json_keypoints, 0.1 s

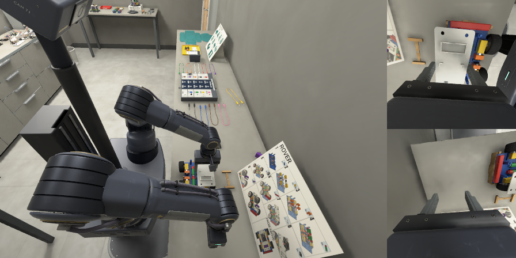R 359 -272 191, 0 0 -100, 2 100 0, 66. L 374 18 117, 0 0 -100, -100 1 0, 79. Base. Camera 263 -437 853, 7 70 -71, 100 -5 4
{"right": {"points": [359.3, -272.0, 311.4, 358.3, -314.6, 191.2, 359.8, -228.5, 191.5]}, "left": {"points": [373.7, 17.5, 236.6, 324.5, 18.3, 116.5, 423.2, 17.7, 116.6]}, "base": [0.0, 0.0, 0.000]}

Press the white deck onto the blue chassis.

{"right": {"points": [359.2, -271.7, 311.4, 358.2, -314.6, 191.4, 359.7, -228.5, 191.5]}, "left": {"points": [336.7, 16.6, 226.1, 292.2, 17.6, 106.2, 380.9, 17.0, 106.0]}, "base": [0.2, 0.0, 0.000]}
